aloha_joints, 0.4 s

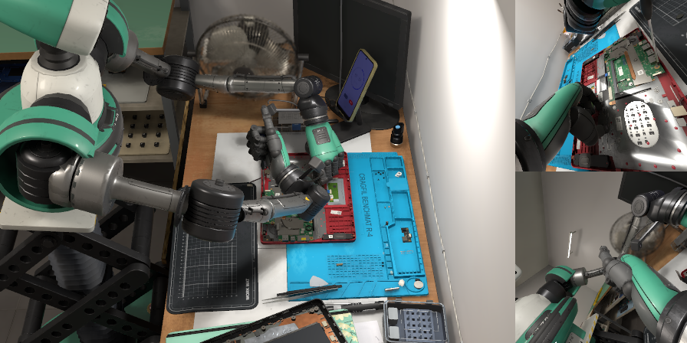R joints 86 14 -121 64 28 92 149, 367 58 214, -92 18 35, 23 96 12, 0, tips 54 100 77, 23 46 56, 6 44 53, -12 42 46, -29 41 44. L joints 41 23 -29 79 65 -76 -55, 547 111 9, 1 -1 -100, -26 97 -2, 1, tips 18 -35 107, 18 -59 108, 6 -43 74, -10 -40 66, -22 -39 60. Torso joints 224. Base. Camera 439 -1183 1246, -2 73 -68, 100 -3 -6
[0.721, 0.409, -0.509, 1.381, 1.128, -1.328, -0.952, 0.01, 0.018, -0.035, 0.107, 0.018, -0.059, 0.108, 0.006, -0.043, 0.074, -0.010, -0.040, 0.066, -0.022, -0.039, 0.060, 1.495, 0.243, -2.114, 1.115, 0.480, 1.608, 2.599, 0.00, 0.054, 0.100, 0.077, 0.023, 0.046, 0.056, 0.006, 0.044, 0.053, -0.012, 0.042, 0.046, -0.029, 0.041, 0.044, 0.224, 0.000, 0.000, 0.000]

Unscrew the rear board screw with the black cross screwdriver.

[0.722, 0.407, -0.516, 1.370, 1.119, -1.327, -0.954, 0.01, 0.018, -0.035, 0.106, 0.018, -0.060, 0.108, 0.006, -0.043, 0.074, -0.010, -0.040, 0.066, -0.021, -0.039, 0.060, 1.512, 0.307, -2.098, 1.219, 0.508, 1.501, 2.561, 0.00, 0.055, 0.100, 0.077, 0.023, 0.047, 0.055, 0.006, 0.047, 0.052, -0.012, 0.044, 0.046, -0.030, 0.042, 0.042, 0.223, 0.000, 0.000, 0.000]
